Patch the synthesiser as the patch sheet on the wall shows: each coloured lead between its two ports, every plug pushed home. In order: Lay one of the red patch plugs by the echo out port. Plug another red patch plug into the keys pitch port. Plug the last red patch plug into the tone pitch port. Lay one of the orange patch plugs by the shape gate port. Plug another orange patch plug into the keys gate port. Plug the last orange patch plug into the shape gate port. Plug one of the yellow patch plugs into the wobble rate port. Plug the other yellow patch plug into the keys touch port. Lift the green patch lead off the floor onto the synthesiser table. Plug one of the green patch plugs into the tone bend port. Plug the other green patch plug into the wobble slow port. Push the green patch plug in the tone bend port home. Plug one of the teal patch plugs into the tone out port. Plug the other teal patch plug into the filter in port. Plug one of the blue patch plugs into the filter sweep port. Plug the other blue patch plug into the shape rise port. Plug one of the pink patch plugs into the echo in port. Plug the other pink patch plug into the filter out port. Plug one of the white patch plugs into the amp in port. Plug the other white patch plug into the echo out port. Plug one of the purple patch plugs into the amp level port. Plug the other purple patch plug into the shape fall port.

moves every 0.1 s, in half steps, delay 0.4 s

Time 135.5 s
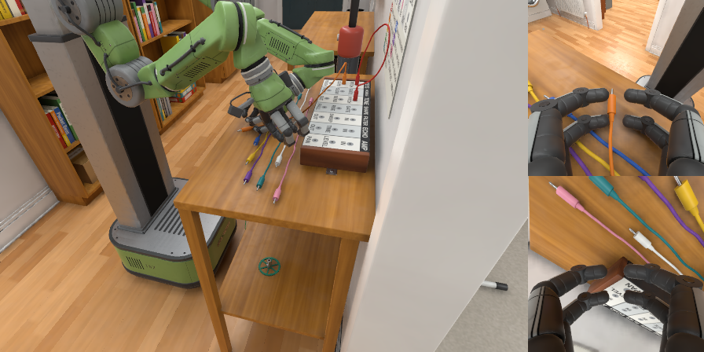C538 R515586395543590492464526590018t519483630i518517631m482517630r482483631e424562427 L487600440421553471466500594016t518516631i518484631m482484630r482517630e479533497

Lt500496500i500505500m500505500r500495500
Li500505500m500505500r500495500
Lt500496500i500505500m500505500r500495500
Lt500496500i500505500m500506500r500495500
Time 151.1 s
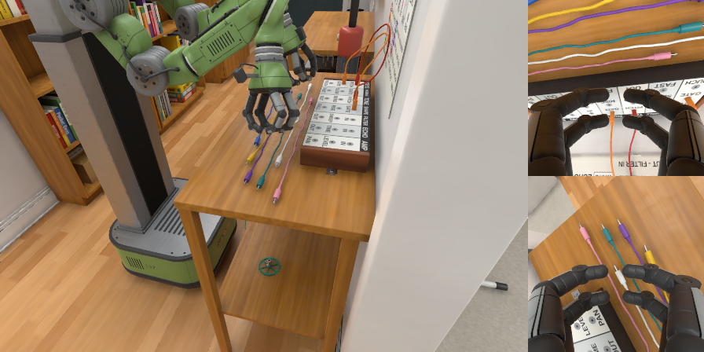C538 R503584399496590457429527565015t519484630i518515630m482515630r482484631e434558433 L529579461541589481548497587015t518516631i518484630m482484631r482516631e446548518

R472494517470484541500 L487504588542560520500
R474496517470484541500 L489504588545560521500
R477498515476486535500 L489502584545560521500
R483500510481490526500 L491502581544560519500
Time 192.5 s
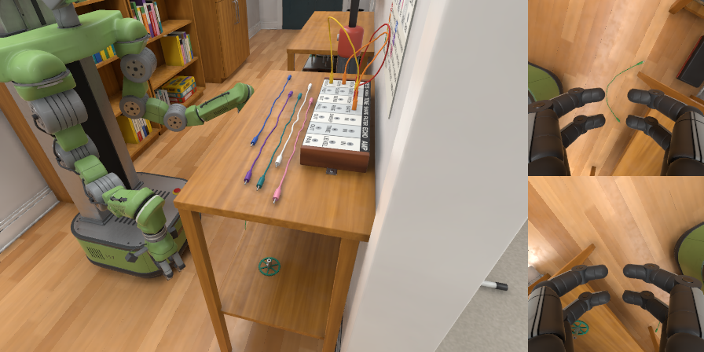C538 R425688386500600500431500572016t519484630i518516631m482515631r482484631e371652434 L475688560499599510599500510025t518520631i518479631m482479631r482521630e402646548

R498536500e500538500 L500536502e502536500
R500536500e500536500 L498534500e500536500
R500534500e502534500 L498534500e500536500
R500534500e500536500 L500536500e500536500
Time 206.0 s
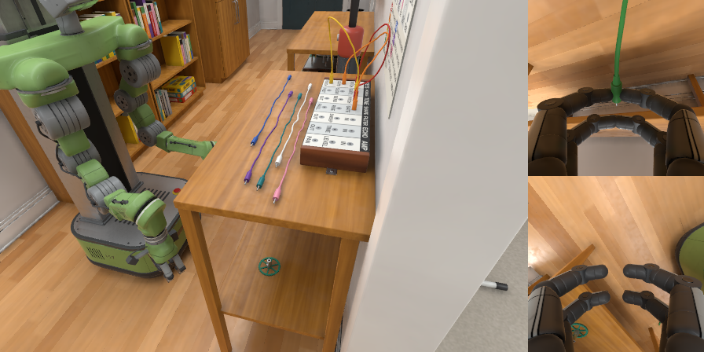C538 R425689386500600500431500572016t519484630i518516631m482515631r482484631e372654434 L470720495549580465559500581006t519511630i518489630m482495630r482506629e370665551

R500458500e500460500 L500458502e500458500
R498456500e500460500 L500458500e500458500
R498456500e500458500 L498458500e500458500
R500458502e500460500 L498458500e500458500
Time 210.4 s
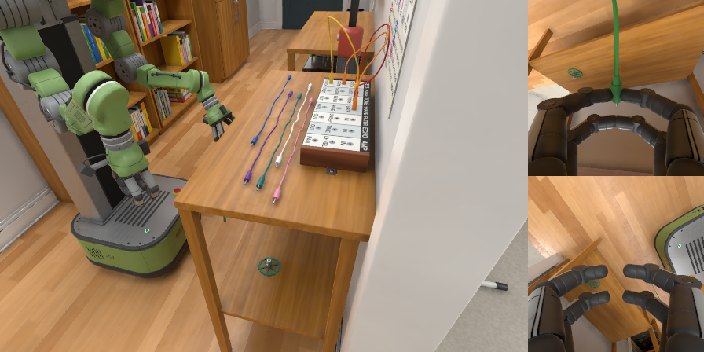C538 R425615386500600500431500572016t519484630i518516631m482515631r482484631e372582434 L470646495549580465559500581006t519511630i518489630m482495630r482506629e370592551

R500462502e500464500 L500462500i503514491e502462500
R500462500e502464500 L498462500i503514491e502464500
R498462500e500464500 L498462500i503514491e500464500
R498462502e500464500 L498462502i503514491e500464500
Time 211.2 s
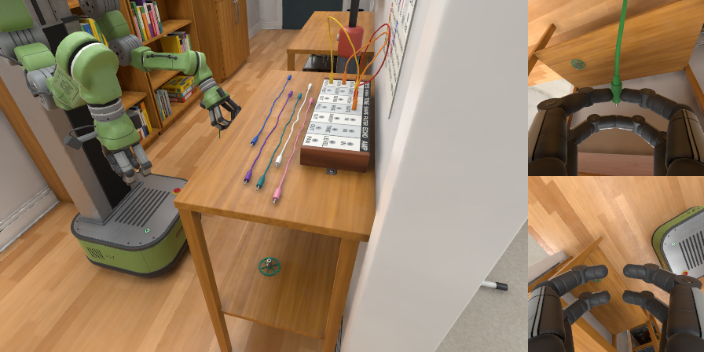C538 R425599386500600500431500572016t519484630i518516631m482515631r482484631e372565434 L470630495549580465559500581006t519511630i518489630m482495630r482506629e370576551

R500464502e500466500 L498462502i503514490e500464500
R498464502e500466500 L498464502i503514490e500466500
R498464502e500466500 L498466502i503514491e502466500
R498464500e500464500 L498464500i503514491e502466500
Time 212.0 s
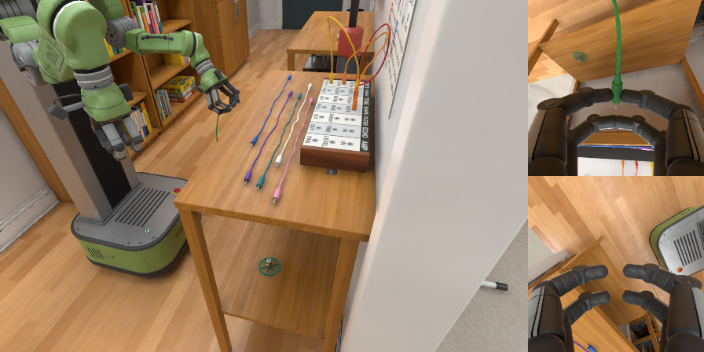C538 R425584386500600500431500572016t519484630i518516631m482515631r482484631e372550434 L470615495549580465559500581006t518511631i518489630m482495630r482506629e370560551

Re500498500 Li502514491
Re500500500 Li502514491e502500498
L500496500i502514491
Li502514491
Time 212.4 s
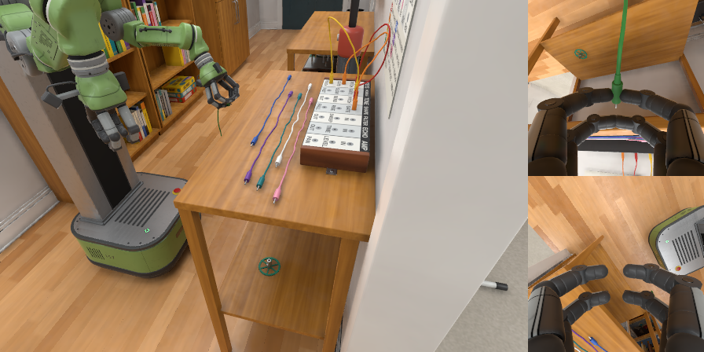C538 R425579386500600500431500572016t519484630i518516631m482515631r482484631e371544434 L470610495549580465559500581006t518511631i518489630m482495630r482506629e370554551

Li502514491
Li502514491
Li502514491
Li502514491
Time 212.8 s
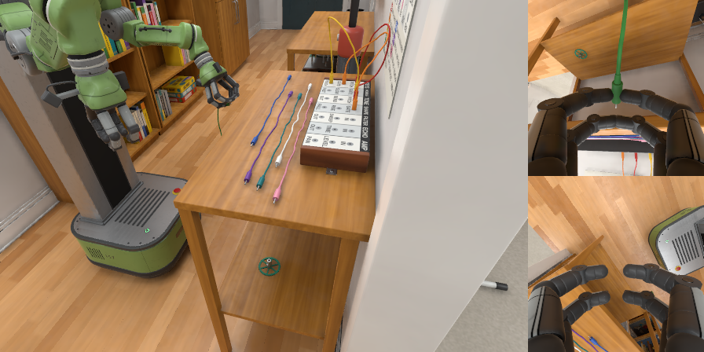C538 R425579386500600500431500572016t519484630i518516631m482515631r482484631e371544434 L470610495549580465559500581006t518511631i518489630m482495630r482506629e370553551

Li502514491
Li502514491
Li502514491
Li502514491
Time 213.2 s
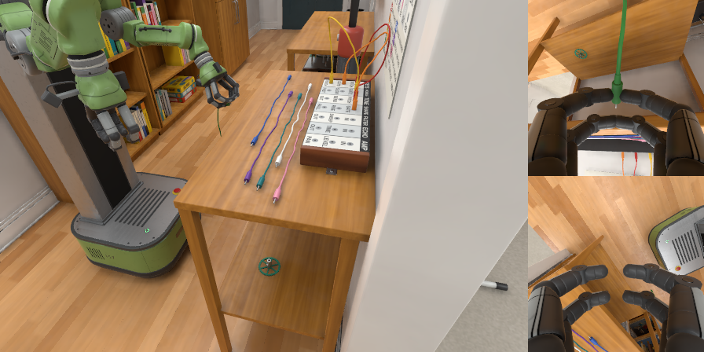C538 R425579386500600500431500572016t519484630i518516631m482515631r482484631e371544434 L470609495549580465559500581006t518511631i518489630m482495630r482506629e370553551

Li502514491
Li502514491
Li502514491
Li502514491
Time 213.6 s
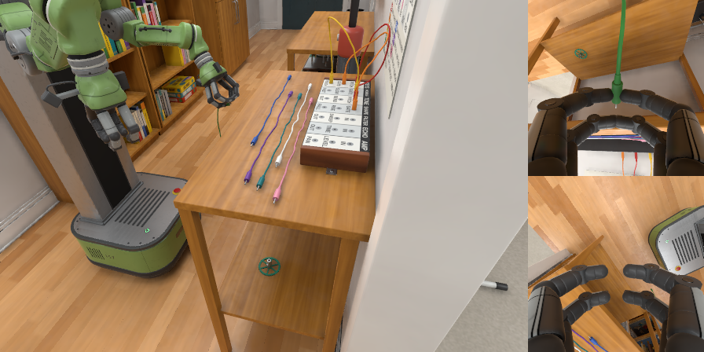C538 R425579386500600500431500572016t519484630i518516631m482515631r482484631e371543434 L470609495549580465559500581006t518511631i518489630m482495630r482506629e370553551

Li502514491
Li502514491
Li502514491
Li502514491
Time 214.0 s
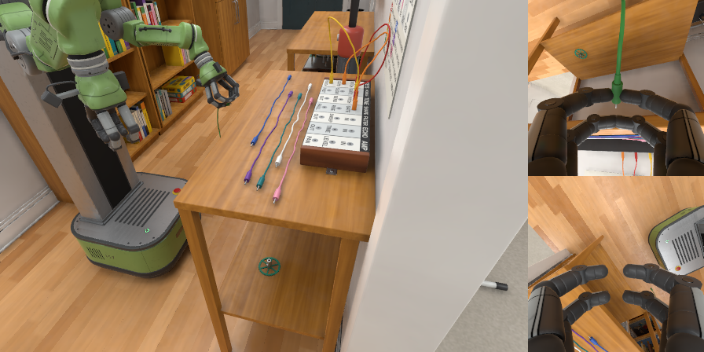C538 R425579386500600500431500572016t519484630i518516631m482515631r482484631e371543434 L470609495549580465559500581006t518511631i518489630m482495630r482506629e370553551

Li502514491
Li502514491
Li502514491
Li501514491
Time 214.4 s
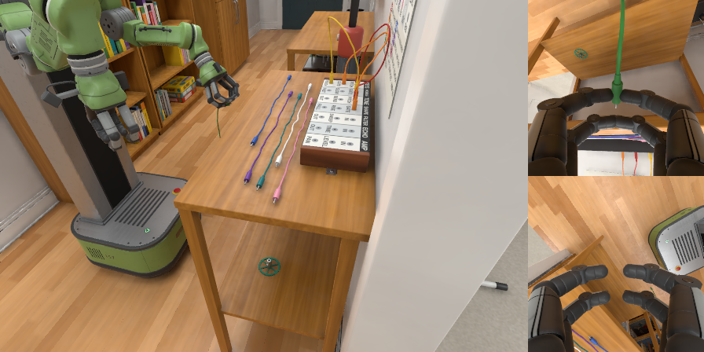C538 R425579386500600500431500572016t519484630i518516631m482515631r482484631e371543434 L470609495549580465559500581006t518511631i518489630m482495630r482506629e370553551

Li501514491
Li501514491
Li501514491
hold
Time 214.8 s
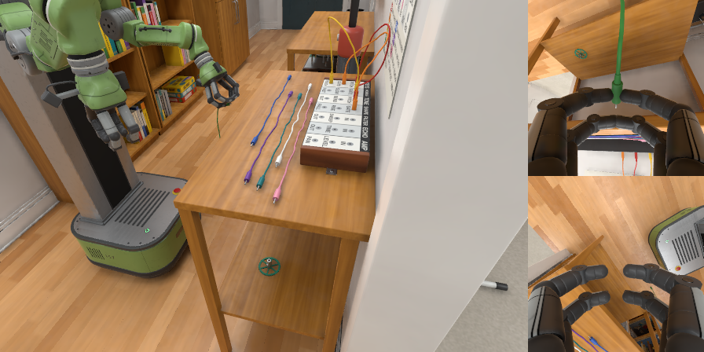C538 R425579386500600500431500572016t519484630i518516631m482515631r482484631e371543434 L470609495549580465559500581006t518511631i518489630m482495630r482506629e370553551

hold
hold
hold
hold
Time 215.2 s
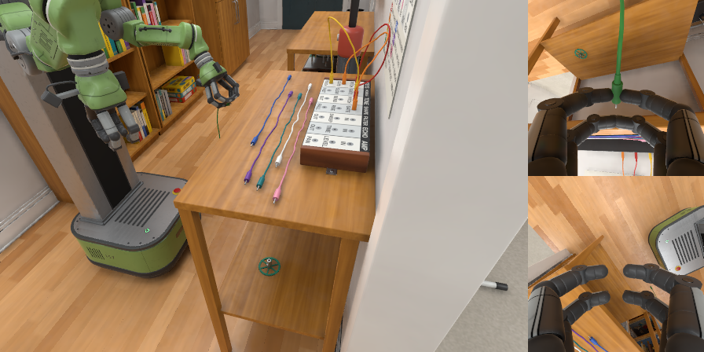C538 R425579386500600500431500572016t519484630i518516631m482515631r482484631e371543434 L470609495549580465559500581006t518511631i518489630m482495630r482506629e370553551

hold
hold
hold
hold
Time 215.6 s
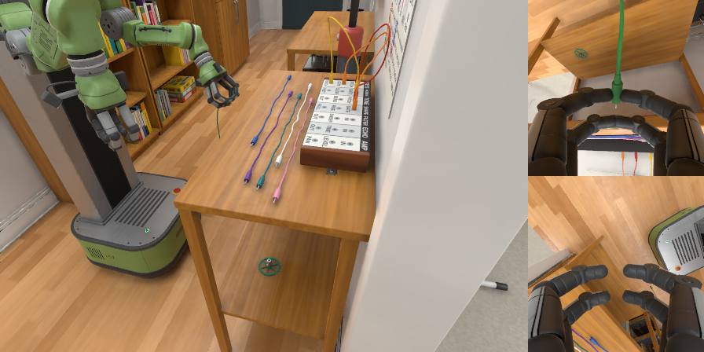C538 R425579386500600500431500572016t519484630i518516631m482515631r482484631e371543434 L470609495549580465559500581006t518511631i518489630m482495630r482506629e370553551

hold
hold
hold
hold
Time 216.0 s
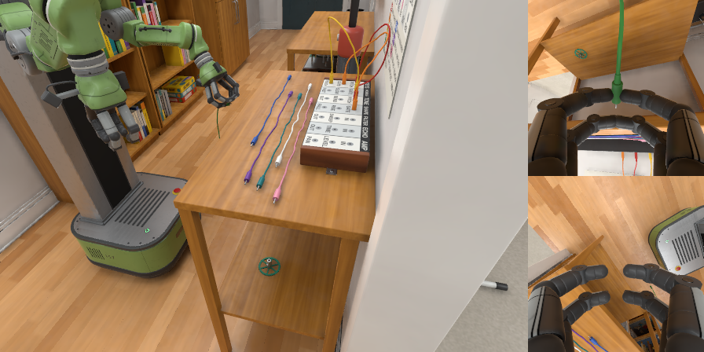C538 R425579386500600500431500572016t519484630i518516631m482515631r482484631e371543434 L470609495549580465559500581006t518511631i518489630m482495630r482506629e370553551

hold
hold
hold
hold
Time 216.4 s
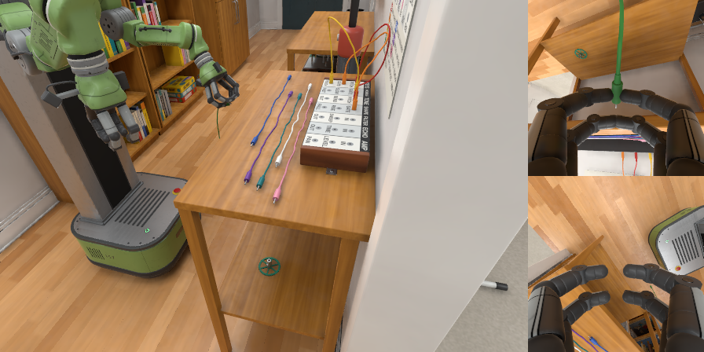C538 R425579386500600500431500572016t519484630i518516631m482515631r482484631e371543434 L470609495549580465559500581006t518511631i518489630m482495630r482506629e370553551

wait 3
L499476494498500498500
L502452484498498496500
L505430475497496494500
L507416471495496492500
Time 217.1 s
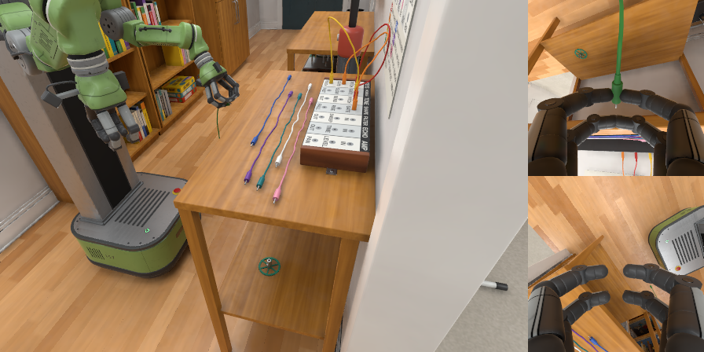C538 R425579386500600500431500572016t519484630i518516631m482515631r482484631e371543434 L470609495549580465559500581006t518511631i518489630m482495630r482506629e370553551

L506408467495496490500
L506406467495494490500
L506404467495494490500
L506404467495496490500
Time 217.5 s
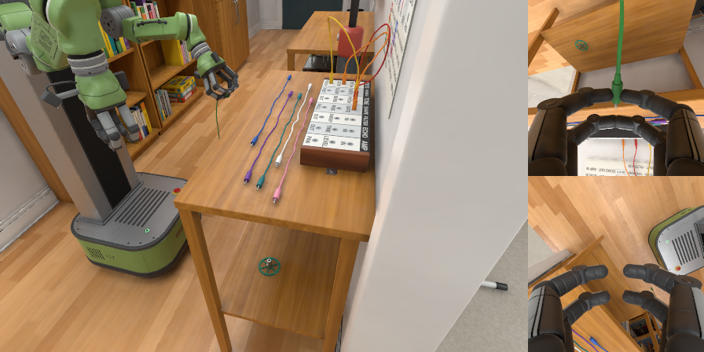C538 R425579386500600500431500572016t519484630i518516631m482515631r482484631e371543434 L471598491552577464557499582006t518511631i518489630m482495630r482506629e370552551

L506404465495496490500
L508404465495494490500
L508402465495494490500
L506404467495496490500
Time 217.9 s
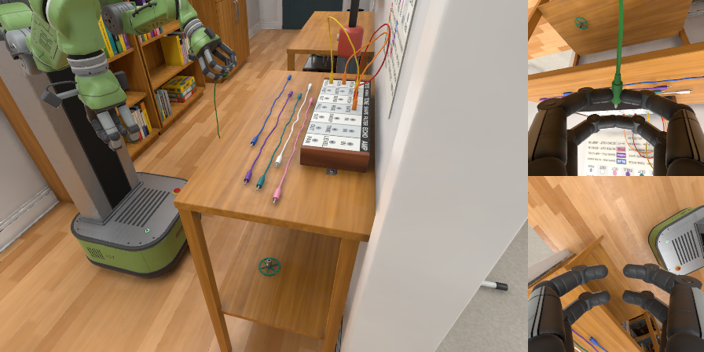C538 R425579386500600500431500572016t519484630i518516631m482515631r482484631e371543434 L473577484559572463554499584006t518511631i518489630m482495630r482506629e373549551

L506404467495496490500
L506404467493494491500
L506404467493494491500
L506404467495496490500
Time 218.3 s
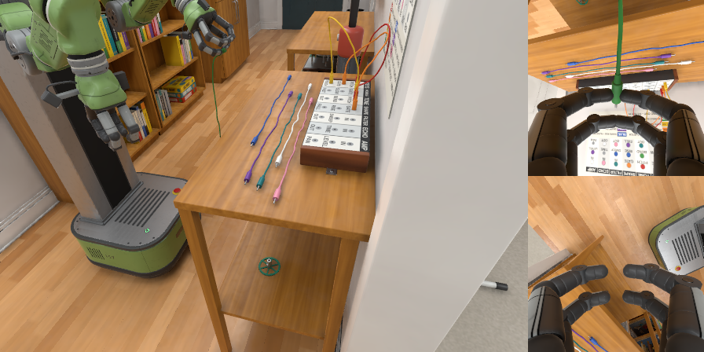C538 R425579386500600500431500572016t519484630i518516631m482515631r482484631e371543434 L475557476565566463550498586006t518511631i518489630m482495630r482506629e379546546

L506404467495496490500e537474452
L506404467495496490500e537472448
L506404467495496490500e535466448
L506404467495494490500e533462448
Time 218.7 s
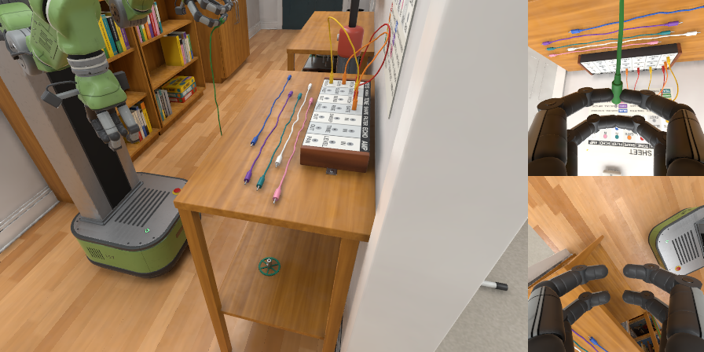C538 R425579386500600500431500572016t519484630i518516631m482515631r482484631e371543434 L477536469571560463547499588006t518511631i518489630m482495630r482506629e386542539

L506402467495494490500
L507404469495496490500
L507404469493496491500
L506404467493494491500
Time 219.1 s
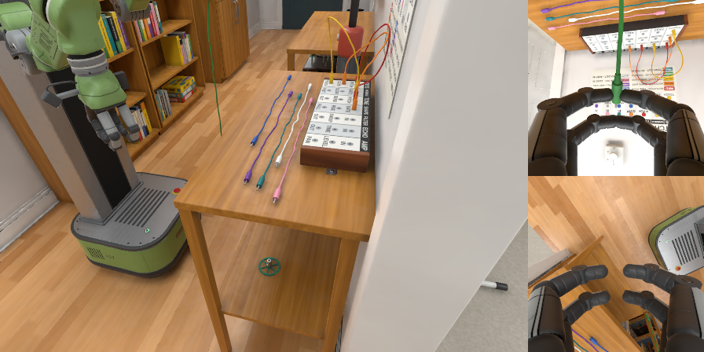C538 R425579386500600500431500572016t519484630i518516631m482515631r482484631e371543434 L478515461577553464543499590006t518511631i518489630m482495630r482506629e394535529

L506404467495494490500
L506410467495496490500t501491494i499515490m500513491r500487492
L506428463495496490500t501489493i499518488m500515489r500484490
L507446457495496492500t500487491i499520485m500518486r500482487
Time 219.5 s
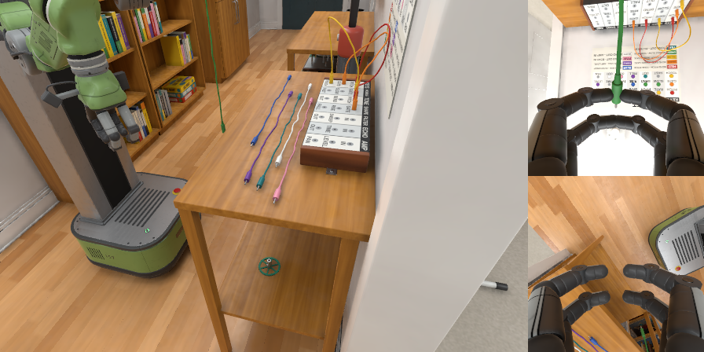C538 R425579386500600500431500572016t519484630i518516631m482515631r482484631e371543434 L481494453581547465540500592006t518511631i518489630m482495630r482506629e400525517

L509468451498496496500t500485490i499523483m500520484r500480485
L508486447500496498500t500483488i499525480m500523481r500477482
L510494445500494498500t500482487i499527478m500525479r500475480
L510498443498494498500
